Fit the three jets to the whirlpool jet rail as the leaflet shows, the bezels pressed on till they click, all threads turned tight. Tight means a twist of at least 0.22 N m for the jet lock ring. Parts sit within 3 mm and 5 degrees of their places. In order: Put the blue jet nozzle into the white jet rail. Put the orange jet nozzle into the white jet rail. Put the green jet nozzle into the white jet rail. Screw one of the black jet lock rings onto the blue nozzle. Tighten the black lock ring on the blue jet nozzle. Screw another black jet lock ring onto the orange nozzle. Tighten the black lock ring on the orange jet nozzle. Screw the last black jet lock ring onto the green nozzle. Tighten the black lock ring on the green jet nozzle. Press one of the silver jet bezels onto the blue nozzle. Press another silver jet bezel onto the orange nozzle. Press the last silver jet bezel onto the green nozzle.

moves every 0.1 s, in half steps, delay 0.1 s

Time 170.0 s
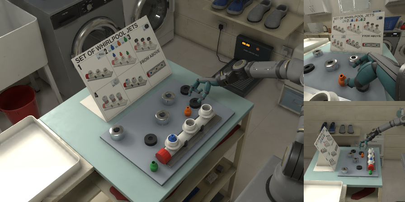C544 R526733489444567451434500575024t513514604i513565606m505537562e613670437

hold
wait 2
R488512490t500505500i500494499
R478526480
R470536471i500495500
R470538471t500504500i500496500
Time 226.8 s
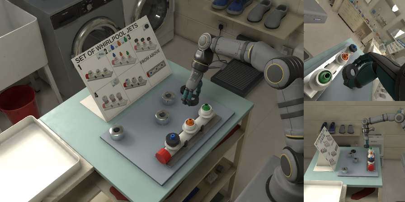C544 R522717468500600501450500414045t512512604i518568605m504569605e579656431

R489500439498362498500
R489502441500362498500
R490504443500362498500
R491510451500376498500
R493516459500396498500
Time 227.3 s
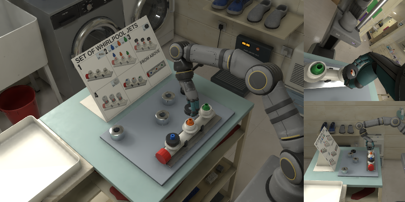C544 R520717457500600501531501405045t512512604i518568605m504569605e569661431

R495530470498432498500
R496540478t502514498
R498536488500486500500
hold
hold
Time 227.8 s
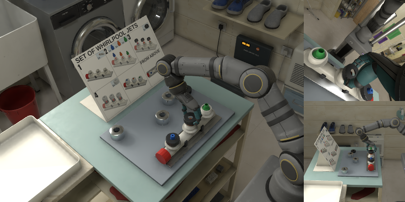C544 R519724452500600500565500424045t513512604i518568605m504569605e564662429

hold
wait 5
R500504502
R500510502
R500516502
R500518502
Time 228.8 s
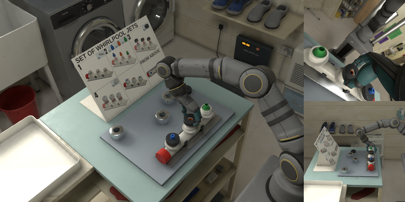C544 R519725452500600500565500424045t513512605i518568605m504569605e564662429

R500520502
R500520500
R500514500
hold
hold
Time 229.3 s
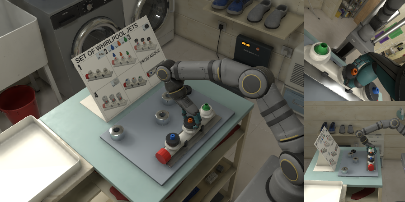C544 R519728452500600500565500424045t513512604i518568605m504569605e564663430

R502502500500544500500
R502502500500588500500
R504502499500626500500
R502502500498640500500
R502502498498644500500
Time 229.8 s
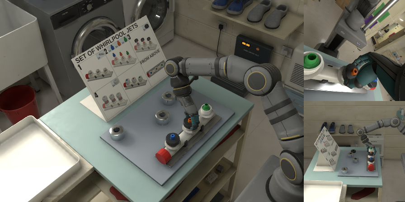C544 R519729452500600501526501404045t513512604i518568605m504569605e568662431

R502500498498646500500
R502500498498646500500
R500500498498646500500
R500500498498646500500
R500500498498646500500
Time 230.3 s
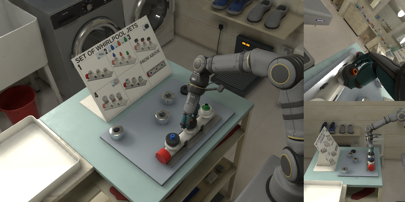C544 R519729451500600500434500425045t513511604i518568605m504569605e582649424

R500502498500646500500
R500502498500644500500
R500502500500642500500
R500502500500638500500
R500502500500614500500
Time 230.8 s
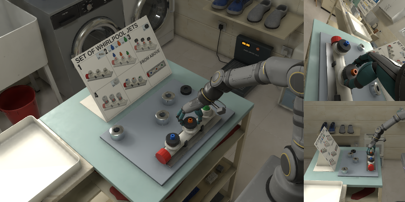C544 R518729451501600499403501523045t512512604i518568605m504569605e586636400

R500500500502586502500
R500500500502560502500
R500500500500548502500
R500500500500544500500
R500502500500544500500
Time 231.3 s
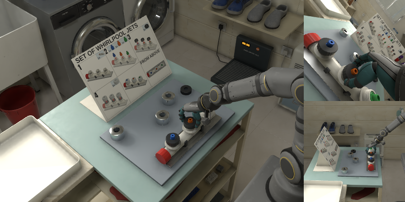C544 R518729451500600500423500563045t513512604i518569605m504570605e585635392

R500502500500546500500
R500500500500552500500
R500500502500556500500
R498500502502560498500t503512498i498490499m500492499
R499500504502562500500
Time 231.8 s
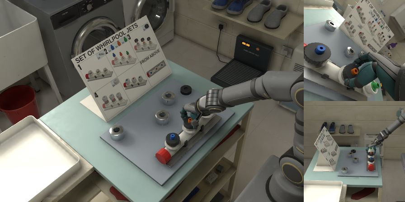C544 R518729451499600499448501585045t512513604i518569605m504571605e583635390

R499500504502580498500e462508505
R499500504502604500500
R499500504502626498500
R499500504502640498500
R499500504502644498500
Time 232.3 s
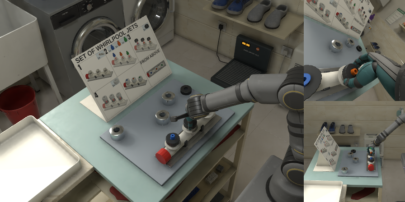C544 R518729451499600499510501600045t514512604i517569605m503569605e576636392

R501500504502644498500t500514498i500491499
R500500502500644498500
R500500502500644498500
R502500502500644498500
R502500502500644498500
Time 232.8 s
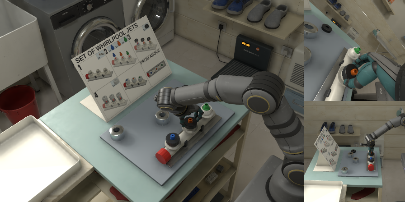C544 R518729452499600501593500537044t513511604i518568605m504569605e555648402

R502500502498644498500
R502500502498642500500e475558563
R502498502498610500500
R500498502500568500500
hold
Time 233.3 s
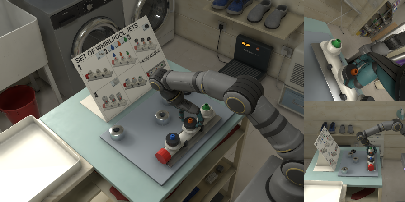C544 R519729452500600500591500458045t513512604i518568605m504569605e550658411

hold
hold
hold
R500498500498496500500t500509499i500495500m500496499
R500500500500492500500t500502500i500499500m500499500
R500500500500488500500t500499500i500501500m500501500
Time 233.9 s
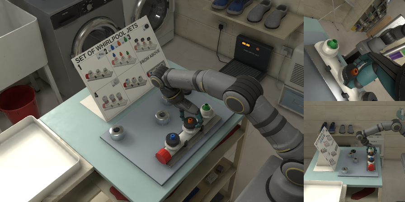C544 R518729452500600500587500451045t513511604i518569605m504569605e550659413

R500500500500482500500t500499500i500501500m500501500
R500498502500468500500t500498500i500502500m500502500
R500500500500450500500t499498500i500502500m500503500
R500500500500416500500t499495500i500504500m500504500
R500500500500386500500i500502500m500502500
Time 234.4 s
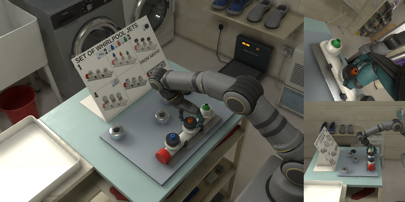C544 R518729452500600500595500469051t513509604i518572605m503572605e550657410

R498498498500364500500
R498498498500354500500t500499500
R500498498500350500500
R500498498502348500500
R500500498502348500500
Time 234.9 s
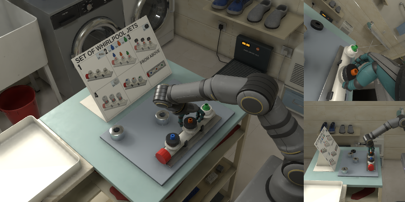C544 R518729452500600500582501558056t513505604i518573605m503574605e560644398

R500500498502348500500
R499500496500348500500
R501500496500352500500
R501498496500374500500
R504500497500400500500
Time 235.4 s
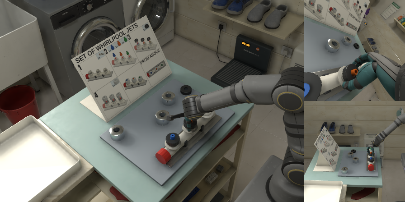C544 R518729452500600500501500600056t513505604i518573605m503574605e575637392

R502500500498420502500
R502500502498428502500
R500498502500436502500
R501498504502442502500
R501498504502450500500
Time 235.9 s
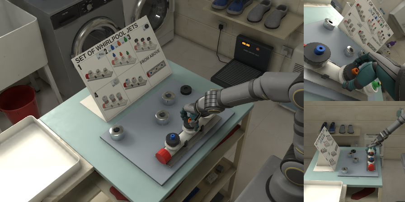C544 R518729451500600499440501580056t513505604i518573605m503574605e583635390

R501500504502452500500
R501500504500454500500
R498498502500454502500e511502525
R498498500500448502500
R498498500500420502500
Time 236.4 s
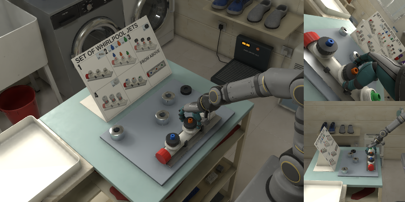C544 R519729451501600500420501560056t513505604i518573605m503574605e584635393

R498498500500388502500e520518580
R498496502498364502500
R501496504498352502500
R505496503498348502500
R507500503500348500500
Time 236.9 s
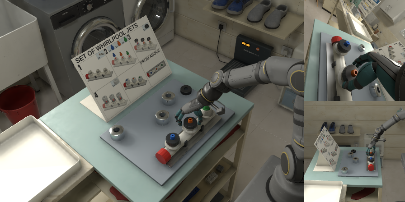C544 R518729451500600500402500482056t513505604i518573605m503574605e587641412

R507502505500348500500
R507504505500348498500
R507504505500348498500
R505504505502348498500
R503504506502348498500
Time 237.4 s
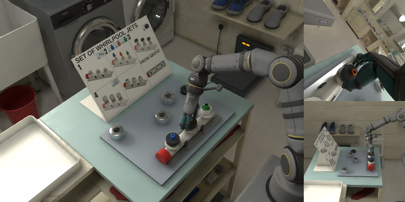C544 R519729451498600500466499406056t513505604i518573605m503574605e579656430

R503504504501356496500
R501502504501396496500e443544510
R500502502501440496500
hold
hold
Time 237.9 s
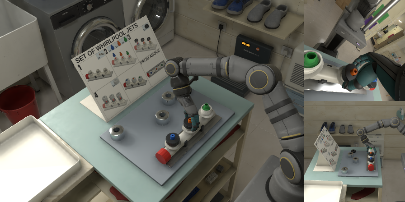C544 R519729451499600499538499408056t513505604i518573605m503574605e569664433

hold
hold
R502500502502504500500t500506500i500495500m500495500
R502500502502506500500
R502498502500508500500i500495500m500495500
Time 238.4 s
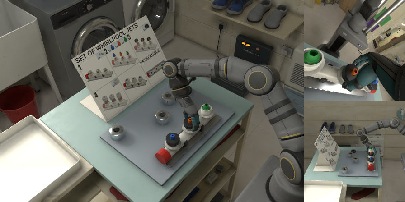C544 R519729452500600500541500409051t513507604i518571605m503571605e569664433

R500498500500510500500t499500500i500495500m500495500
R500498500500512500500i500499500m500495500
R500500500500518500500t500503500i500499500m500499500
R500500502500532500500t501510499i500496499m500499499
R500500500500550500500t502515499i499492499m500497499
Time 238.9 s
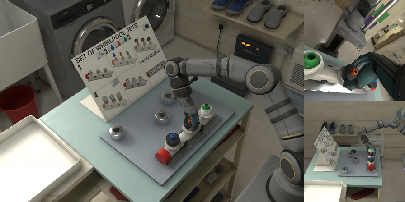C544 R519729451500600500535500406048t512508604i518568605m503568606e570664433

R500500500500582500500t502515499i499491499m500495499
R500498498500614500500i499490499m500493499
R500498498500636500500t501514498
R500498498500646500500m500494499
R500500498498650502500t500515498
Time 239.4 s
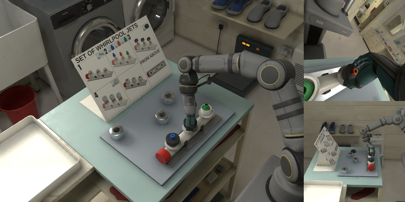C544 R519729451500600500478501402045t513510605i518567605m503567605e579657431

R498500500498650502500
R498500500498650502500
R498500500500650500500
R498500502500650500500
R500500502500646500500
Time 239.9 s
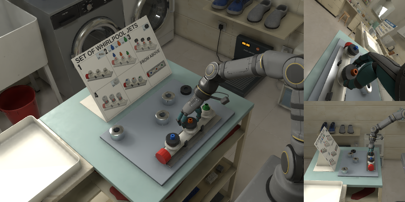C544 R518729451500600500402500478045t512509604i518566605m503567605e588639409

R500500502500620500500
R500500502502590500500
R500500502502564500500
R500500502502552500500
R500500502500548500500
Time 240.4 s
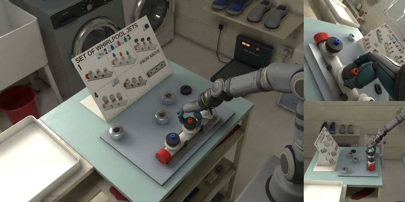C544 R518729451500600500411500545045t512511604i518567605m503568605e586635396

R500500502500548500500
R500500500500546500500
R500500500500546500500
R500500500500544500500
R500500502502544498500t503514498
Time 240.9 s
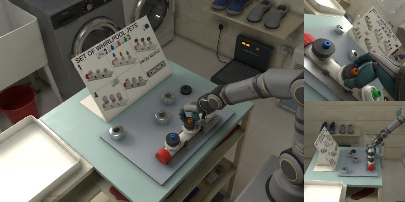C544 R518729451499600499431500572045t512511604i518568605m503568605e584635392

R501500504502544498500
R501498504502546498500
R501500504502558498500
R499500504502586498500e461508507
R499500504502616498500
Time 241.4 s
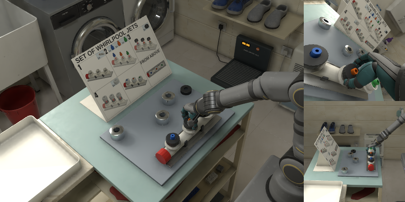C544 R518729451499600499462501592045t513511604i518568605m503569605e581635391

R499498504502638498500
R501498504503648495500t500513499
R501498504501650496500
R500500502501650496500
R502500502500650498500
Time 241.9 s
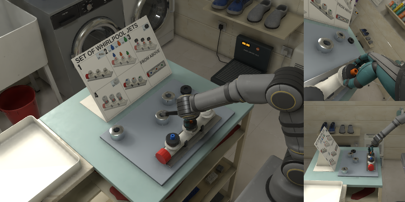C544 R518729452499600500552501585045t513510605i518567605m503567605e564642398

R502500500500650498500t501516498
R502500500500650498500
R502500500500648498500
R502500500500648498500
R502500500498630498500
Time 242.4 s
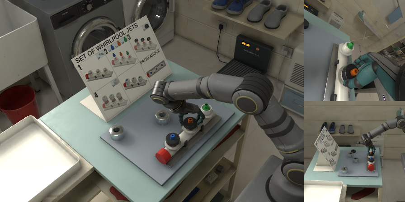C544 R519729452500600501600500498045t513510605i518567605m503567605e551655408

R502498500498590498500
hold
R500498500
hold
hold
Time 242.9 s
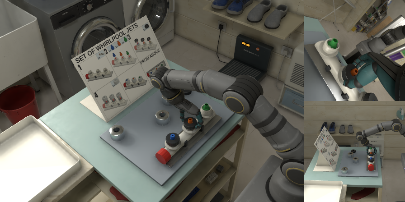C544 R519729452501600500587500451045t513510605i518567605m503567605e549659413

R500498500500496500500t500513498i500492499m500496499
R500498500500494500500t500505500i500497500m500498500
R500498500500488500500t500499500i500501500m500501500
R500500500500482500500t500499500m500501500
R500500502500468500500t500498500i500501500m500502500
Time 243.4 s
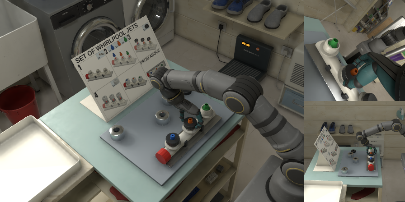C544 R519729452500600500589500455048t514509605i518569605m503569606e549658412

R500500502500450500500t499498500i500502500m500502500e508484486
R500500502500418500500t499496500i500504500m500505500
R500498502500386500500i500505500
R500498500500364500500t500498500i500503500
R498498498500352500500
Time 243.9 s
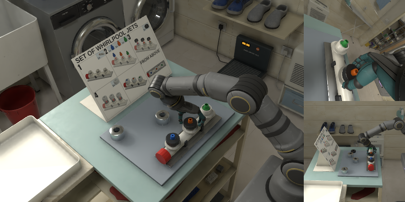C544 R519730452500600500599500511057t513505605i518574605m503574606e552652406

R498498498500350500500
R498498498500348500500
R498498498500348500500
R500500498500348500500
R502500498500350500500
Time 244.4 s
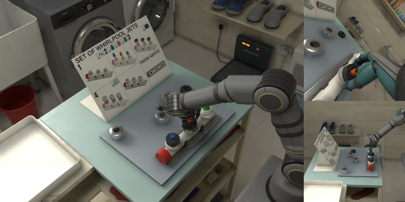C544 R518729452500600500550500586057t513505605i518574605m503574606e564642397

R501500496500354502500
R501500496500374502500
R502500498500398502500
R502500500500418502500
R502500500498426502500
